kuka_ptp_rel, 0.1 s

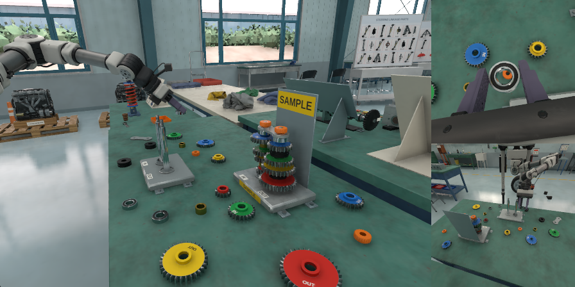R joints -64 108 93 119 114 48 -60, 814 -6 204, 69 -15 -71, -20 -98 1, 41. Torso joints 636. Base. Camera 381 -800 389, 56 75 -35, 79 -61 -3

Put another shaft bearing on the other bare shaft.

PTP_REL {A1 -0.07, A2 0.33, A3 -1.83, A4 2.98, A5 0.02, A6 1.95, A7 -2.01}
GRIP(31.5)
